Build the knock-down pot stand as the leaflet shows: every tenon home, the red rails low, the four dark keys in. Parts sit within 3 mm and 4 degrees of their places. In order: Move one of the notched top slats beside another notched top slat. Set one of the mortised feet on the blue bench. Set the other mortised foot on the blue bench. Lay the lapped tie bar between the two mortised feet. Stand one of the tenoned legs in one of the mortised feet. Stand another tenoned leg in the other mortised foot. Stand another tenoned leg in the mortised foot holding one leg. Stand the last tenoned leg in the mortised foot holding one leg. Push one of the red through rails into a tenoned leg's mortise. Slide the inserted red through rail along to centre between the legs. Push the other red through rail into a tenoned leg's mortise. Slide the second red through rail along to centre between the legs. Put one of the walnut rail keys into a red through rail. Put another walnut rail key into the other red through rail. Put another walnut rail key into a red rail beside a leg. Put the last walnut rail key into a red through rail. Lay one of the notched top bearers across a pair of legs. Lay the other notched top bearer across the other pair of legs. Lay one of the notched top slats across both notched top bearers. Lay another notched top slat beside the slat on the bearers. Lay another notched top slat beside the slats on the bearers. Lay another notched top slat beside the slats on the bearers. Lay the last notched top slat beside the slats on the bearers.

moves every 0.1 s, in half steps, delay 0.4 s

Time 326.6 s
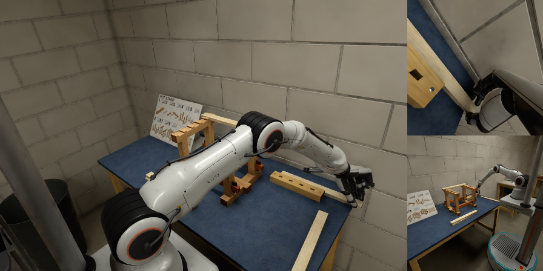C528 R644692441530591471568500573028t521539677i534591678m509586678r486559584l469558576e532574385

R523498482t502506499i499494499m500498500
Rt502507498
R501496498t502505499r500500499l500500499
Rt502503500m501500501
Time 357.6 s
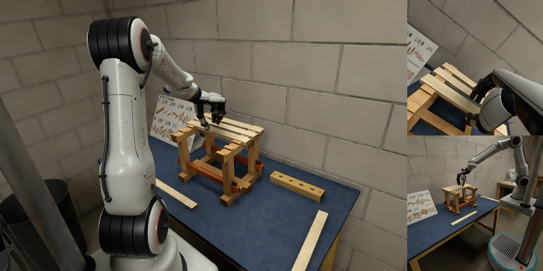C528 R499617496509599511567486573037t521537677i534596678m509596678r486558589l470556580e463511370

R423552442500498508500
R423558452497496507500
R423564461496498507500
R427570476493500506500
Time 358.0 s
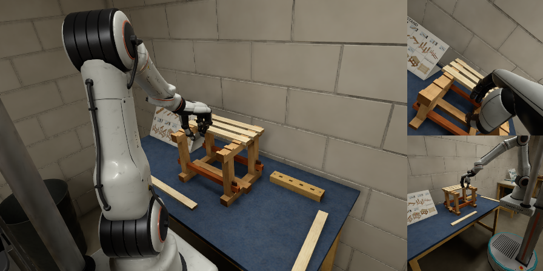C528 R482622483506599513566486574038t521537677i534596678m509596678r486558593l469556584e459508359

R429578488491500506500
R435582505491500504500
R442584516491502504500
R448582524490502502500
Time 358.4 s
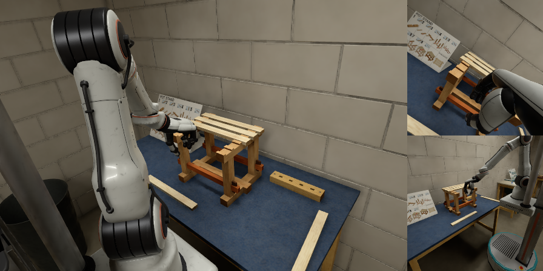C528 R465634473502599513565489575038t521537677i534596678m509596678r486557594l470556584e456508358

R455580529492502502500
R466574529494502501500
R473566525496502501500
R482560519498502500500
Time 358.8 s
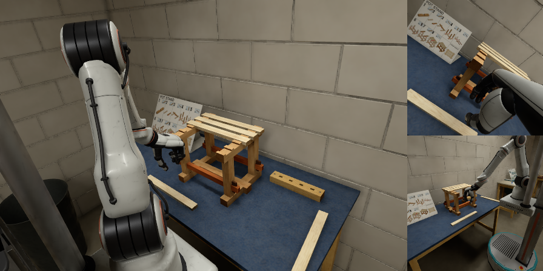C528 R451652473500600507566495575038t521537677i534596678m509596678r486557594l470556584e450513373

R490554511
R497546505
R498538500
R500520498
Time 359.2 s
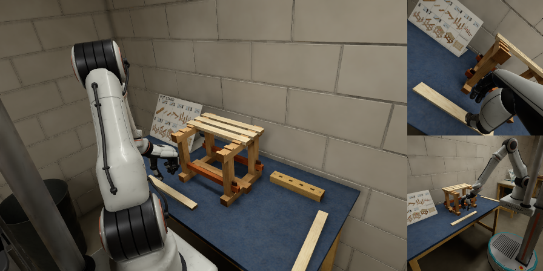C528 R442669479500600500568500573038t521537677i533596678m509596678r486557594l470556584e443524390

hold
hold
R501498498
R501502498t500498500i500503500m500503500
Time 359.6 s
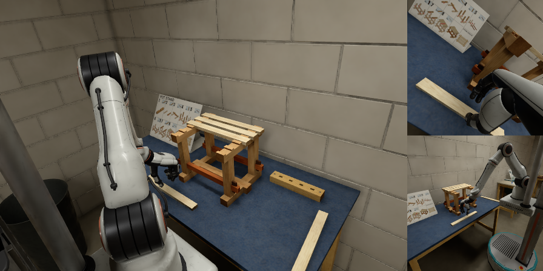C528 R441680481500600500568500573038t521537677i533596678m509596678r486557594l470556584e440530397

R503518497t500493500i500507500m500507500
R503534497i500507500
R503542497498502500500
R502536500
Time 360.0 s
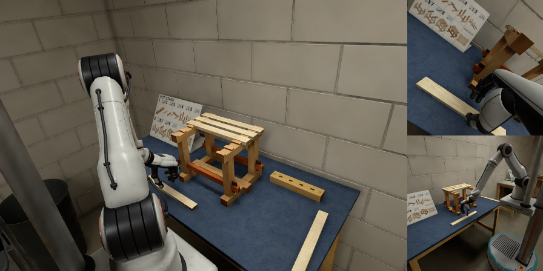C528 R441681481500600501568500573038t521537677i533596678m509596678r486557594l470556584e440531397

R502530500
R501524498
hold
R500502498
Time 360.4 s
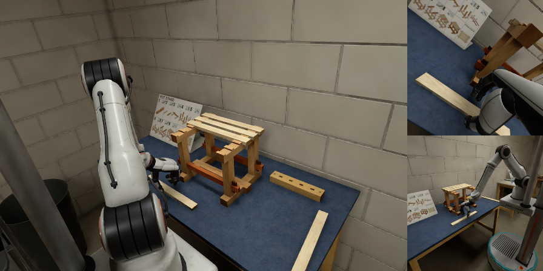C528 R441687481500600500568500573051t521530677i534603678m509603678r486557594l470556584e439535401

R500498498
hold
Rt500504500i500497500m500497500
Rt500509500i500491500m500491500
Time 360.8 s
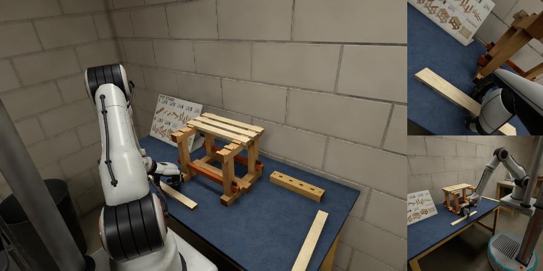C528 R441693481500600499569501573052t521530677i534603678m509603678r486557594l470556585e438538404

Rt500513500i500488500m500488500
Rt500511500i500487500m500488500
Rt500500499i500499499m499499499
Rt501513496i499495498m499495497r500501497l500500498
Rt503528490i498490495m499490494r500500496l500500496
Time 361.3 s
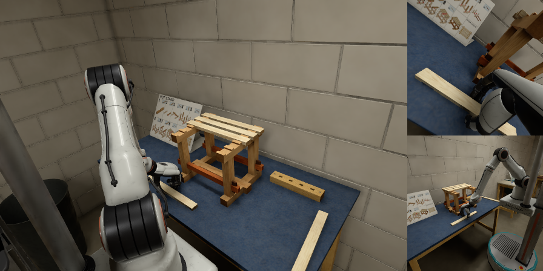C528 R441693481500600500569501573044t521534677i534599678m509599678r486557594l470556584e438538404

Rt504534488i498485495m499485494r500500496l501500496
Rt503532489r500500496l501501496
Rt503532489i498482495m499483494r499500496l501501496
Rr499500496
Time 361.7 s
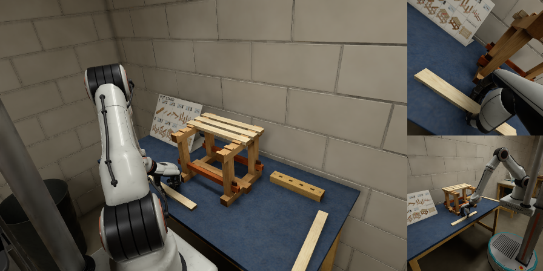C528 R441693481500600500569501573033t521539676i534593678m509593678r486557593l470556584e438538404

Rr500501496l500501497
Rt503533489r500501496l500501497
hold
Rr500501497l500501497
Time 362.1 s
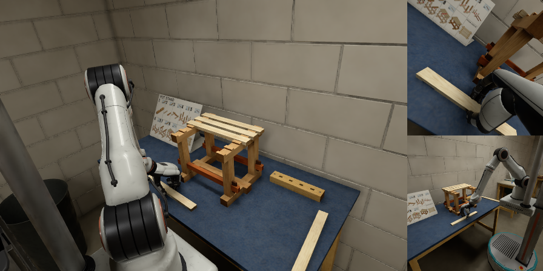C528 R441693481500600500569501573030t522542675i534593677m508593677r486557588l470557579e438539404

R501484498
R500460498r499502498l500501498
R504436493498500500500
R514420482494498501500
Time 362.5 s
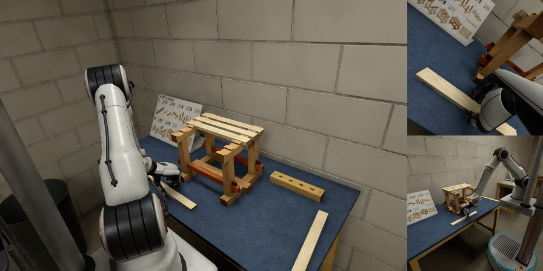C528 R441693481500600500569501573030t521541676i534592678m508592677r486558583l470558575e438539404

R524412472493498504500r500502499
R531408464491498506500
R536408463492498508500
R538406462493498506500
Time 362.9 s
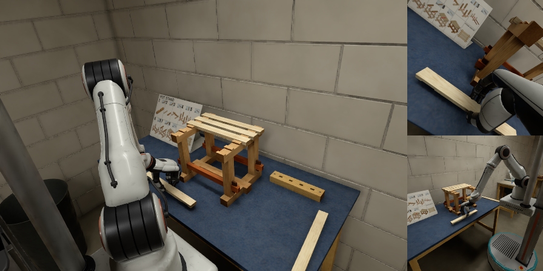C528 R441685480500600499569501573030t521541676i534592678m508592678r486559580l469559572e440533400

R539408464493498506500
R542406468
R543406473497498503500
R546406479
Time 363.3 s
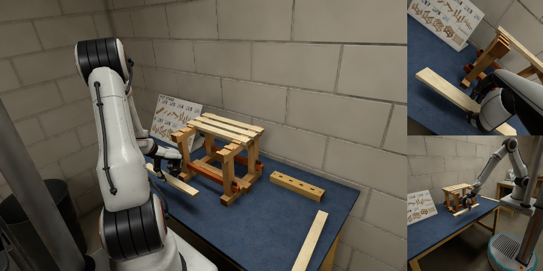C528 R447666473496600495567507574030t521541676i534592678m508592678r486561580l469559572e448520385

R550406486
R552408494500500500500
R557410507502500500500
R560416519503502497500
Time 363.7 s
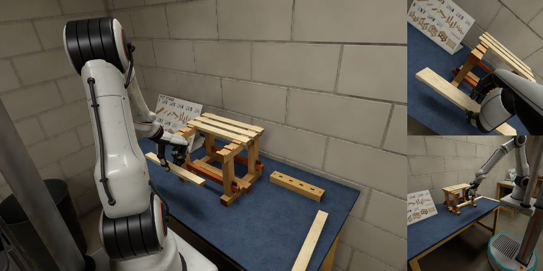C528 R455646467493599492566511574030t521541676i534592678m508592678r486561580l469559572e454510367

R565426534503502495500
R568442546505500495500
R571458555505500495500
R567472558505500495500
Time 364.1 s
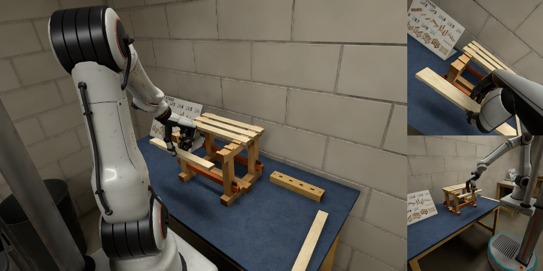C528 R466627466492599494566510575030t521541676i534592678m508592678r486561580l469559572e458507353

R561484560504500493500t502533489
R556494555504500493500
R546506547505502495500
R535518535505502497500
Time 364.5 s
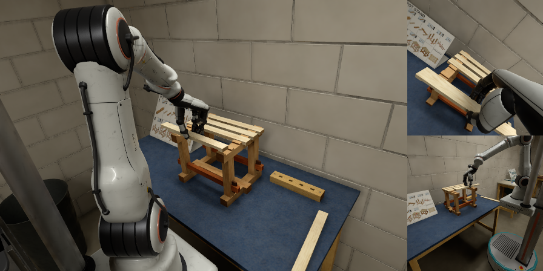C528 R481614476495600496566506575030t521541676i534592678m508592678r486561580l469559572e460507355

R519530520
R508536506503500497500
R501530498
R499512496
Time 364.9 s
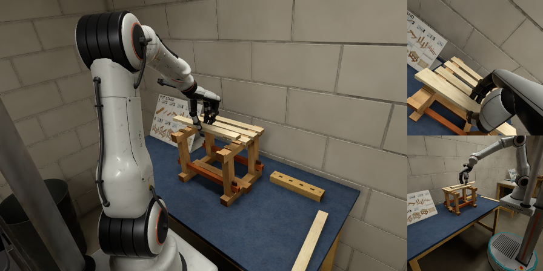C528 R493613488498600498566503575030t521541676i534592677m508592678r486561580l469559572e463510366

hold
hold
R499502496505502495500
R497506495508502492500
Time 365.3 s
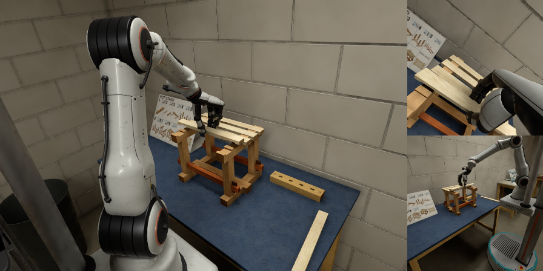C528 R495620492499600499567501575030t521541676i534592677m508592678r486561580l469559572e464512371

R495508495508502492500
R495508495508502492500
R497506495508502492500
R497504497507502494500
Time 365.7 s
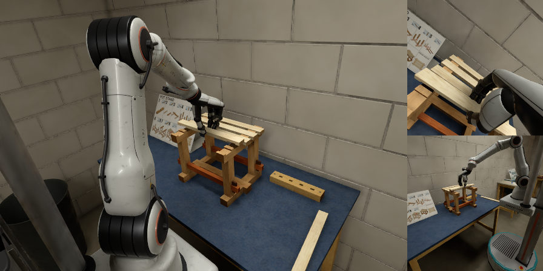C528 R496621492501600501567499574030t521541676i534592677m508592678r486561580l469559572e464512370

R497502497503500497500
hold
hold
hold
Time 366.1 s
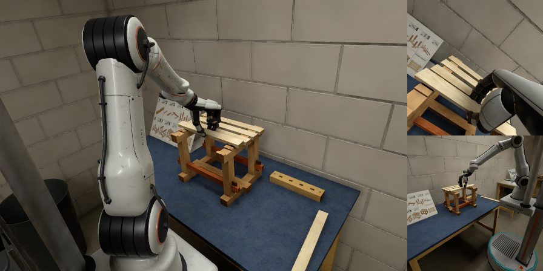C528 R495623491507599507568490573030t521541676i534592677m508592678r486561580l469559572e462511369

R501498498
R501500498
R501504498
R499504496
R499506496
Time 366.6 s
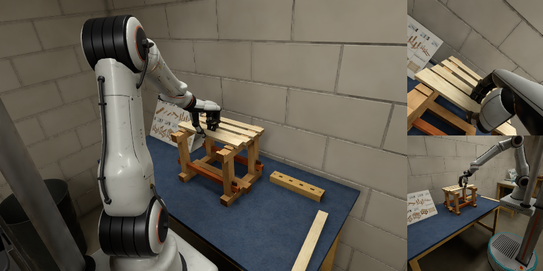C528 R495624491509599509568488573030t521541676i534592677m508592678r486561580l469559572e462511369

R499504496
R500504498
hold
hold
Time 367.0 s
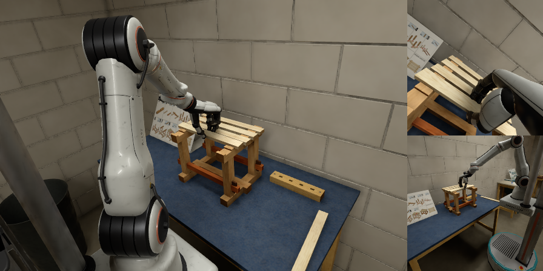C528 R495625491508599509568488573030t521541676i534592677m508592678r486561580l469559572e462511370

hold
Rt501517496i499491498m500491497
Rt500499500i500499500m500499500
Ri500501500m500501500
Rt500499500i500502500m500502500
Rt500499500i500502500m500502500
R501498496
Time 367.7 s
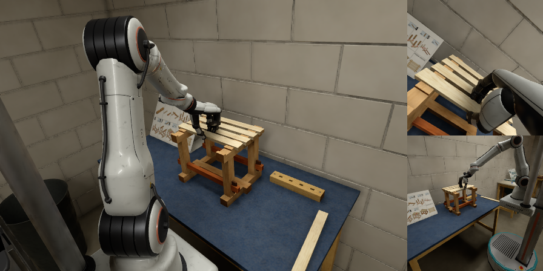C528 R495626492509599509568488573031t520540676i534592678m508592678r486561580l469559572e462512371

Rm500501500
Ri500499500
hold
R499498496
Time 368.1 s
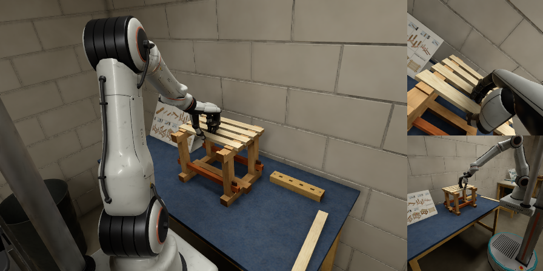C528 R495626492509599509568488573035t520538676i534595678m508595678r486561580l469559572e462512371

R499496496
hold
Rr501500500l499500500
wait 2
R499474496r499500500l501500500
R503450493500502500500
R518438479500508500500i500501500r499499502l501500502
R534444463499516502500t501499500r500495505l502496504
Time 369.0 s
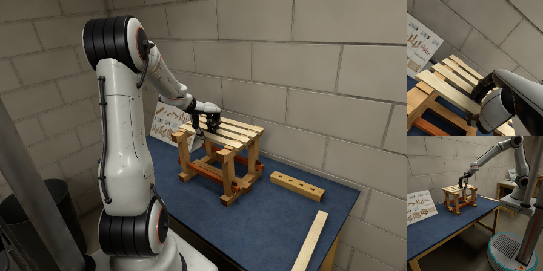C528 R495626491509599509568488573036t520538676i534595678m508595678r487561580l468559572e462512370

R551458445497524505500r500497508l501498506
R562478430495530505500i500501500r500499505l501497505
R570492424493532506500m501501500r500500504l501499507
R572500421493534504500r500500503
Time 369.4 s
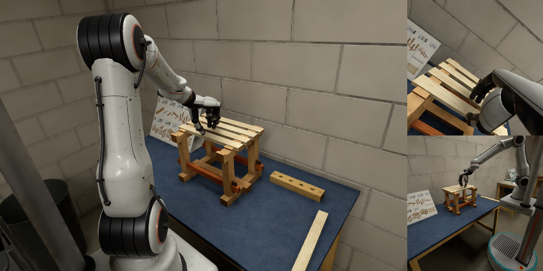C528 R496618490509599508570488571036t520538676i534594678m508595678r486560580l468559573e462510366

R570506422495534503500r500500503l500501504
R568512420495534503500r500500503l500500502
R568518422495532503500r500500503
R568526424494532501500r500500503
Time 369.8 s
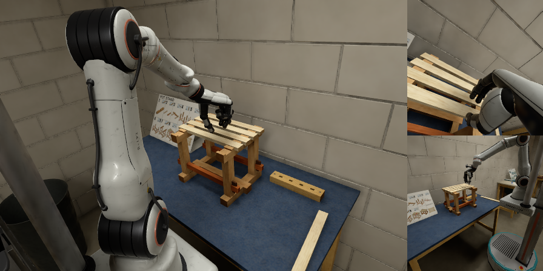C528 R508612476506600505583492555037t521537676i534596678m509596678r486557588l470555580e463508358

R567534427494532501500
R563540428494532501500
R561546428494532501500
R560548430496530501500
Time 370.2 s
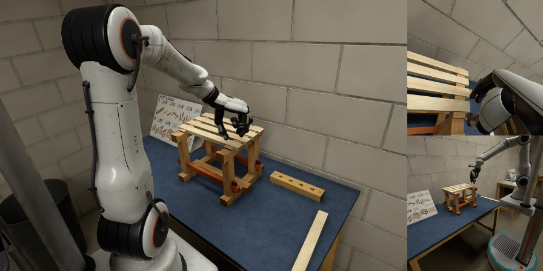C528 R523614460503600501594497534038t521537676i534596678m509596678r486557592l470555584e464507354

R558552433496530501500
R558556433496530501500
R558556433498530499500
R556558433500530498500
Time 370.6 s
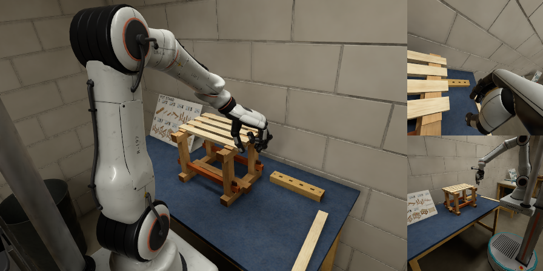C528 R536622444500600497599500510038t521537676i534596678m509596678r486557594l470555584e467508355

R554558434500528498500
R552560434500528498500
R552562432500528498500
R550560433499526496500
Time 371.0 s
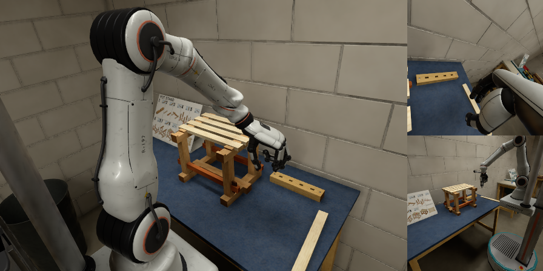C528 R549634430497600496599502488038t521537676i534596678m509596678r486557594l470555584e472509360

R548562433501526496500
R546562434501526496500
R543562437501526496500
R540560441501524496500
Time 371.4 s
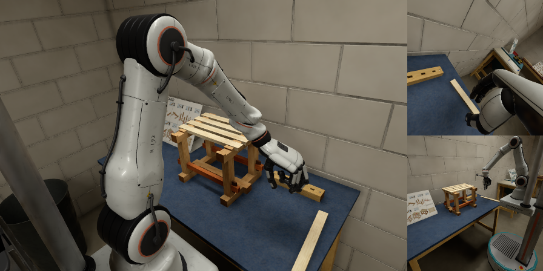C528 R560647416496600497595503468038t521537676i534596678m509596678r486557594l470555584e481513365

R534556451501518494500
R527556459503516493500
R516552472501512496500
R510550481
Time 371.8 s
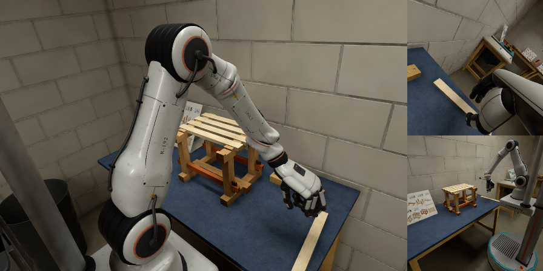C528 R571661403497600499587502450038t521537676i534596678m509596678r486557594l470555584e492518369

R504546493500502498500
R500540498
R498520499
hold
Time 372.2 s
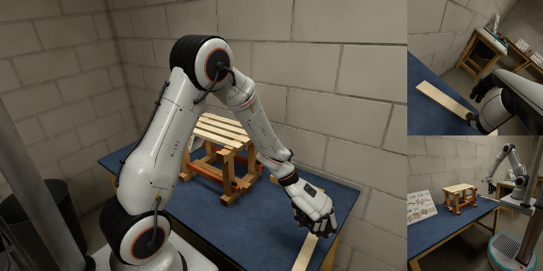C528 R577673394499600500580501440038t521537676i534596678m509596678r486557594l470555584e501524372

R500498498
hold
hold
hold
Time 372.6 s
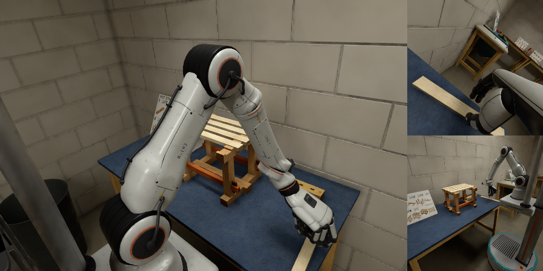C528 R578681393500600500579500439038t521537676i534596678m509596678r486557594l470555584e506529375

R498498499
R498498500
R498498500
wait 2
R499518502t500493501i500506500m500506500
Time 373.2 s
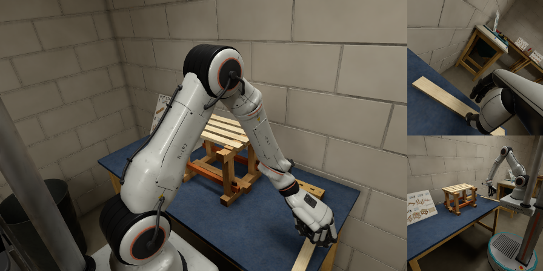C528 R578681393500600500579500439038t521537676i534596678m509596678r486557594l470555584e506529375

R499538504i500507500m500507500
R499544502t500494500
R498538500
R498528500
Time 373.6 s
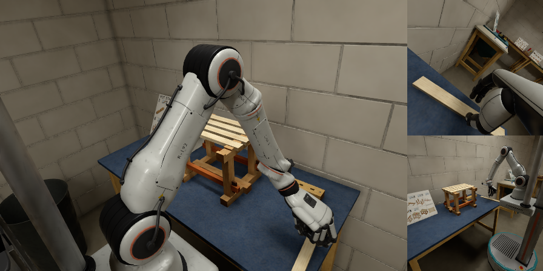C528 R578681394500600500579500439038t521537676i534596678m509597678r486557594l470555584e506529376

R498522500
hold
R500502498
R500498498
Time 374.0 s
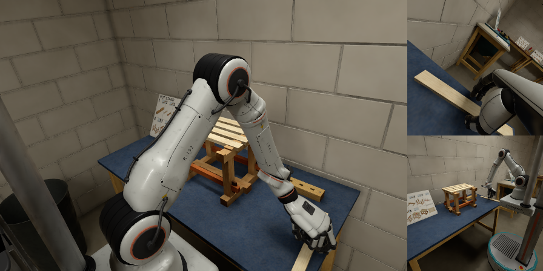C528 R578690394500600500579500439052t521530676i534603678m509603678r486557594l470555584e510534379

hold
Rt500503500i500497500m500497500
Rt500508500i500492500m500491500
Rt500512500i500488500m500488500
Rt500511500i500488500m500488500
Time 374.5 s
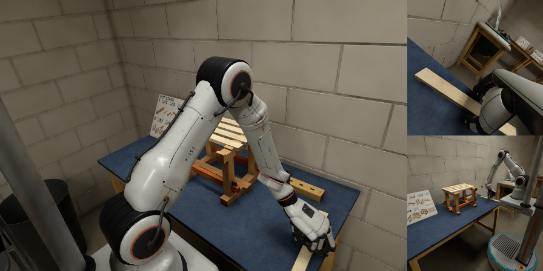C528 R578693394500600500579500439052t521530676i534603678m509603678r486557594l470555584e511537381

Rt500509500i500494500m499500500
Rt501505498m499497498r500500499
Rt502519494i498491497m499491496r500500496l501501497
Rt503531489i497484494m499483493l501501496
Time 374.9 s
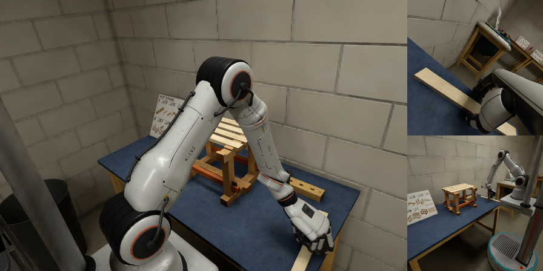C528 R578693394500600500579500439034t521539677i534594678m509594678r486557594l470555584e511537381

Rt504535488i497482494m499483493r500500496
Rt504536488i497481494m500482493r500500496l501501496
Rr500500496
Rr500501496l501501497
